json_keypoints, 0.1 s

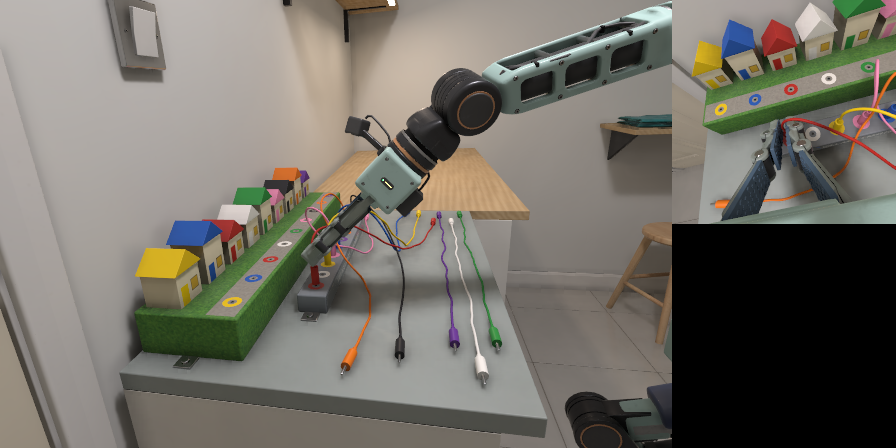R 709 139 89, 71 1 -71, 0 -100 -2, 7. Base. Camera 559 659 303, 21 -93 -31, -98 -21 -5
{"arm": {"points": [624.0, 137.5, 173.6, 708.9, 152.5, 89.0, 708.9, 125.3, 88.5]}, "base": [0.0, 0.0, 0.000]}

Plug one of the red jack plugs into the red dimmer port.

{"arm": {"points": [624.3, 137.9, 166.1, 709.4, 153.6, 81.7, 709.3, 125.0, 81.2]}, "base": [0.0, -0.1, 0.000]}
